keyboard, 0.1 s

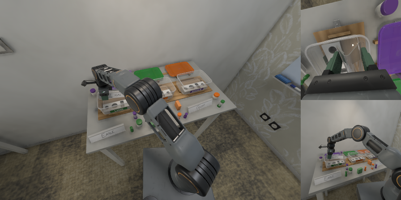R -296 552 473, -22 98 2, -29 -9 95, 53. Base. Head -2 52. Camera 642, 0 79 61, 100 0 0

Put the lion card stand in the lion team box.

> f8 x5
